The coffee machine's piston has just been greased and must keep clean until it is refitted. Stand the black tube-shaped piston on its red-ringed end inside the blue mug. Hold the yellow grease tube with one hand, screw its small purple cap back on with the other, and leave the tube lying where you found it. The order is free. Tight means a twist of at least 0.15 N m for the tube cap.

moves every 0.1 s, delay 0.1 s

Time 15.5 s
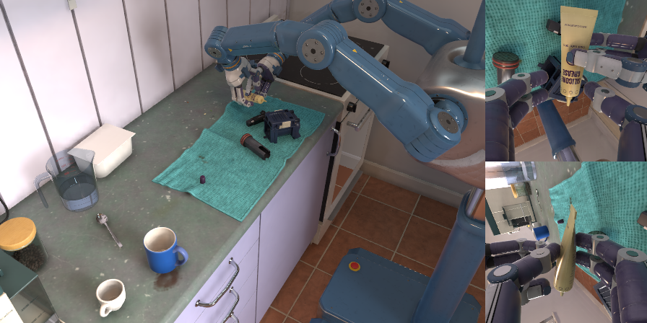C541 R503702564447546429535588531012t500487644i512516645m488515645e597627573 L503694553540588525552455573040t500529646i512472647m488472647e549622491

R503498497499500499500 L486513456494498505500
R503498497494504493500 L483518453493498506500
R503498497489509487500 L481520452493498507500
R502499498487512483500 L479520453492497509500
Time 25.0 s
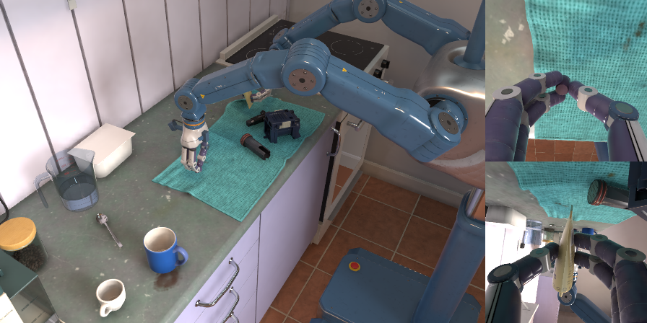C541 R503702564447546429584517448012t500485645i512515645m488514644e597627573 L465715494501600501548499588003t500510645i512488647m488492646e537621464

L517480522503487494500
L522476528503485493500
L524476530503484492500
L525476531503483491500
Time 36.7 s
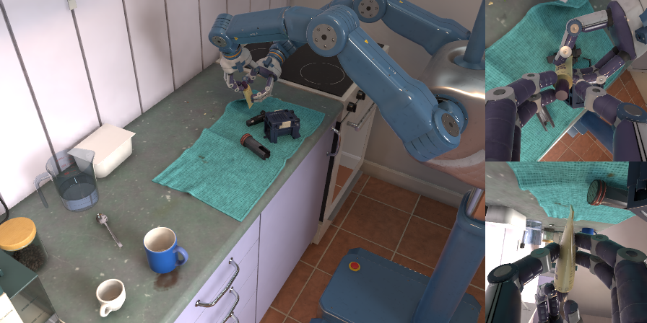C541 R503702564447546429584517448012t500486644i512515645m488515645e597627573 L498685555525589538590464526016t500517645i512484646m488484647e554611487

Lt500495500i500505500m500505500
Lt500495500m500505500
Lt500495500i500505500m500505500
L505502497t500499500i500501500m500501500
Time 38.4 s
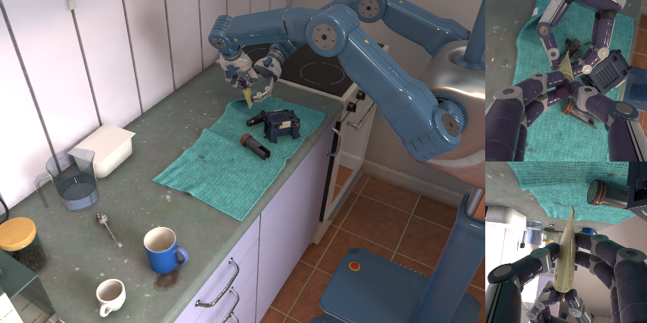C541 R503702564447546429584517448012t500486644i512515645m488515645e598627573 L498686555525589538589494455003t500510645i512490646m488490646e554611486

L505502495514550520500
L505502496513548520500
L504502496513549520500
L504502496513549520500
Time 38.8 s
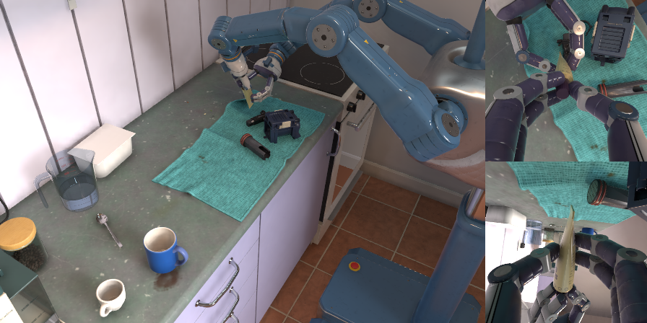C541 R503702564447546429584517448012t500486644i512515645m488515645e598627573 L498686554525589538537528411002t500510645i512490646m488490646e553611486

L504503496513549519500
L505503496512543517500
L505502496509533513500
L506502496507526510500t500481490i500514493m500515493
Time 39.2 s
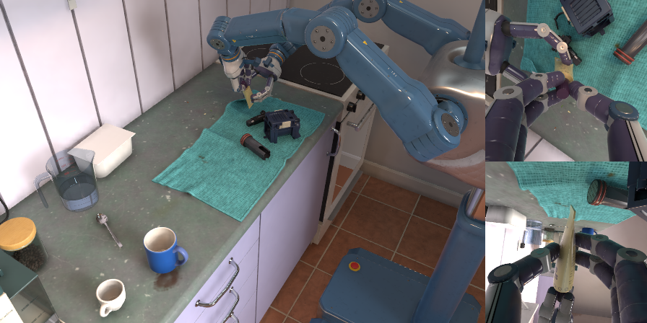C541 R503702564447546429584517448012t500487644i512516645m488515645e597627573 L497687554525589538466545417002t500510645i512490646m488490646e553612486

R503498498t500520490i500482492 L506502497506523509500i500515493m500516493
L506502497506523509500t500478488i500517492m500518492
Rt500519491i500481491m500482492 L506502496506523509500
L506502496505519507500
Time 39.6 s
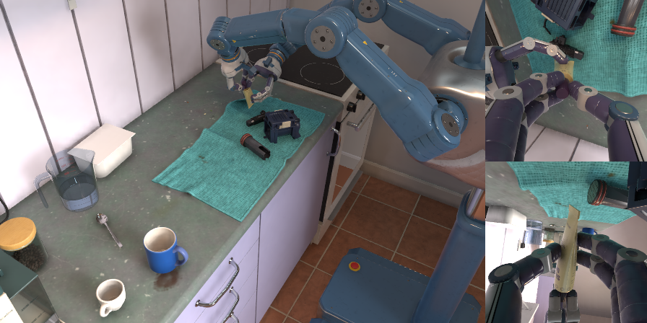C541 R503702564446546429584517448012t500488644i512517646m488516646e598627573 L497687554525589538430544443002t500510645i512490646m488491646e553612486

L506502496503514505500
L506502496502510503500
L506502497501508502500t500482490i500516493m500512494
L506502497501507502500t500480489i500518492m500513493
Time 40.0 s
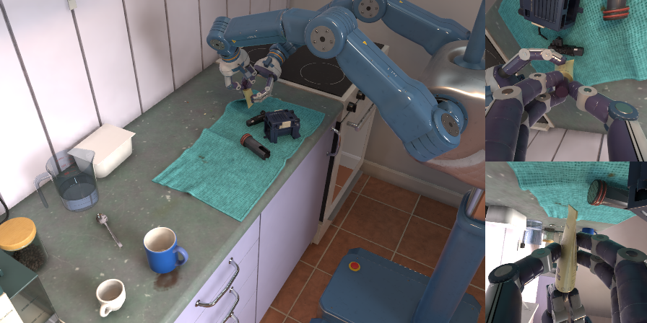C541 R503702564447546429584517448012t500488644i512516646m488516646e598627573 L497687554525589538418541460001t500509645i512489647m488493646e552612486

L506502496501507502500t500479488i500519491m500514492
L506502496503511504500
L506502496504517506500m500513493
L506502497505518507500
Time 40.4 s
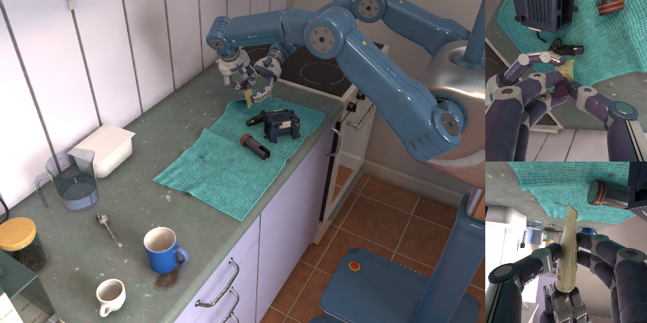C541 R503702564446546429584517448011t500488644i512516646m488516646e598627573 L497687554525589538411537474000t500509644i512488647m488495645e552612486

L505502497503514505500
L506502497502509503500i500521490m500511495
Rt500518492i500481491m500481491 L506502496502508503500
R503498497500500500500 L506502496499499499500
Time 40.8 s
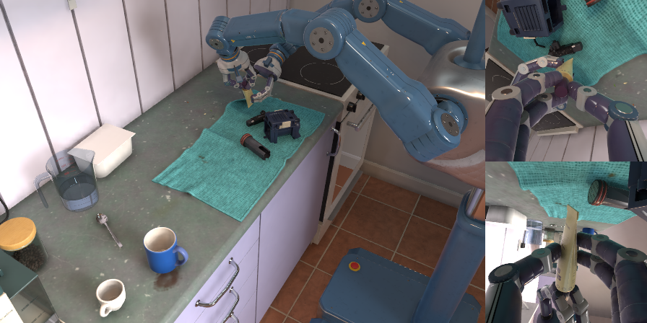C541 R503702564446546429583517448011t500488644i512516646m488517646e598627573 L497687555525589538405531491000t500509644i512488647m488496644e552613487

hold
hold
hold
hold
Lt500485492i500516493m500506497
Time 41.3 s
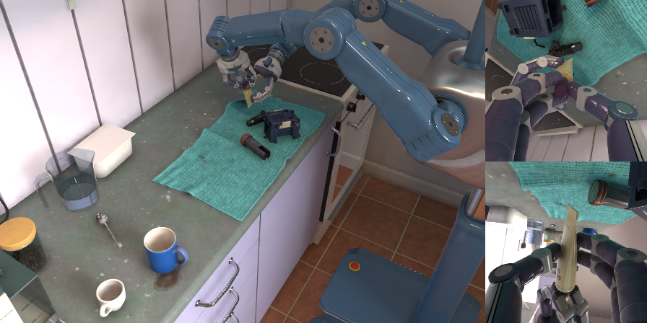C541 R503702564446546430583517447011t500488644i512516646m488516646e598626572 L497687555525589538406531489000t500508644i512488647m488496645e552613487

Lt500496498i500505498m500502499
Lt500501500i500499500m500499500
Lt500503500i500497500m500496500
Lt500505500i500496500m500493500
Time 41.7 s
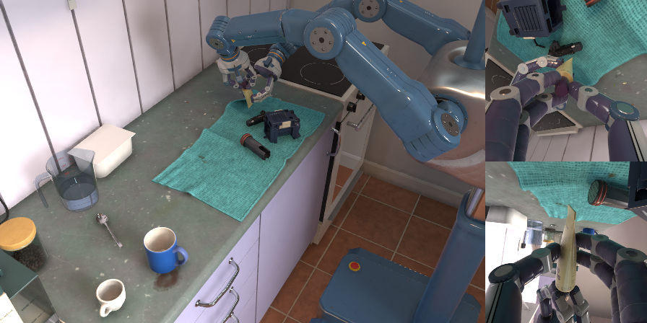C541 R503702564446546430583517447011t500487644i512515645m488516645e598626573 L497686555525589538406531489004t500511645i512485647m488495645e552613487

Lt500519500i500483499m500477501
Lt500526501i500477499m500468502
Lt500521501m500470501
L507503496i500491499m500485500
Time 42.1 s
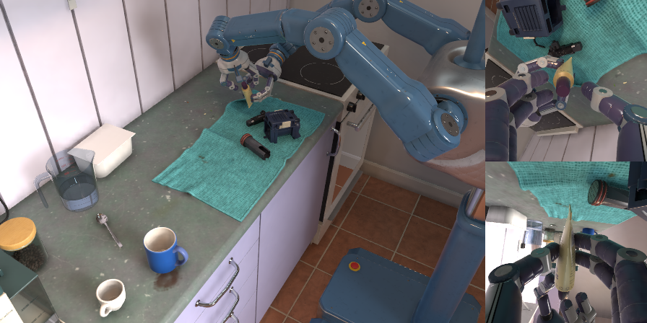C541 R503702564446546429583517448012t500486645i512515645m488515645e598627573 L497686555525589538405531490043t500530645i512468647m488473646e552612487

Li500498500m500496500
Li500501500
Lm500501501
hold
Rt500520490i500484493
L506502496
L505499495
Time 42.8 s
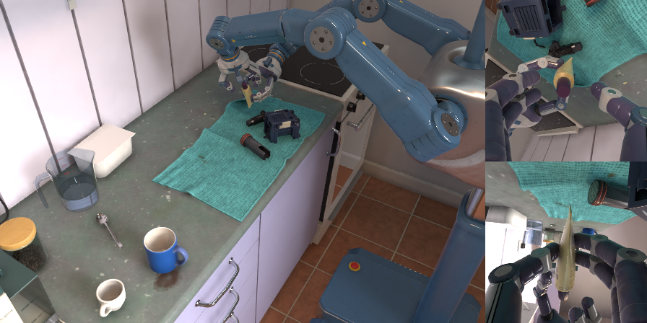C541 R503702564446546429583517448012t500486645i512515645m488515645e598627573 L497687555525589538405531490056t500537646i512464646m488464647e552612487

L504495493
L503491490
L504490489498495496500
L505495492493478489500
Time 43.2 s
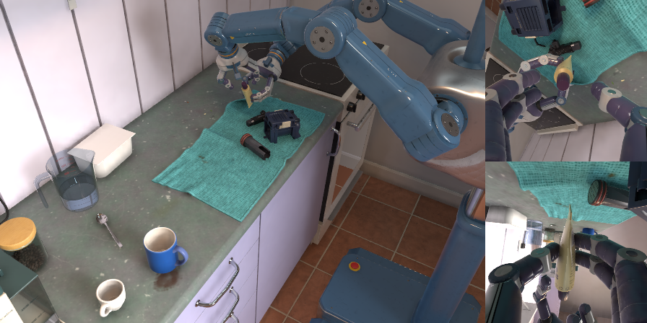C541 R503702564446546429583517448012t500486645i512515645m488515645e598627573 L496683553525589538406531489056t500537646i512464646m488464647e552612485

R503498498502498503500 L507500495488461482500
R503499498508493512500 L507504496485452478500
R503499498515487520500 L507504496485450477500
R503498498518484525500 L508505495485450477500
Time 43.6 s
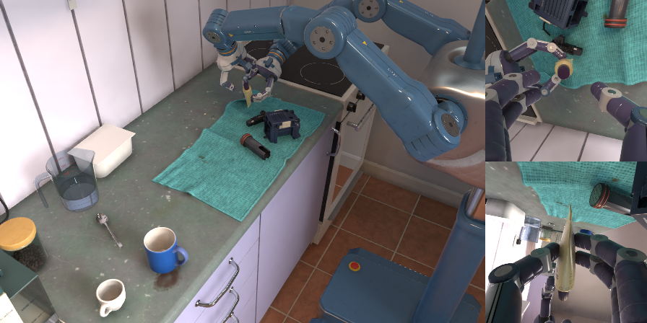C541 R503702564446546429584529455012t500486645i512515645m488515645e598627573 L495681552525589538436545438056t500537646i512464646m488464647e552611485

R503498497520483526500 L508504495485449477500
R503498497519484525500 L507504496485451478500
R503498498519484525500 L507504496485451478500
R503498498519483526500 L508504496485450478500
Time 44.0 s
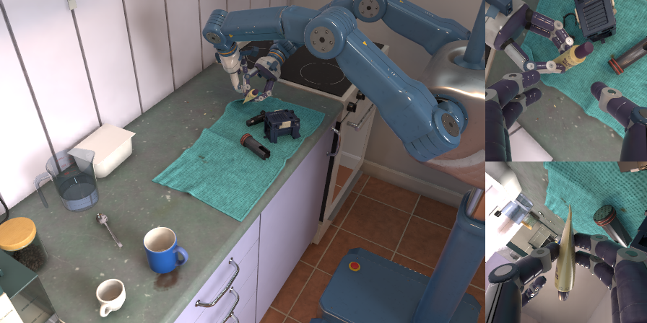C541 R503702564446546429573567487012t500486645i512515645m488515645e598626573 L495681552525589538507537408056t500537646i512464646m488464647e552611485

R503499498519483526500 L507504496485450477500
R503498497520483526500 L507503496484449477500
R502498498518485523500 L507504496484450478500
R502498497511490515500 L507503496485449478500
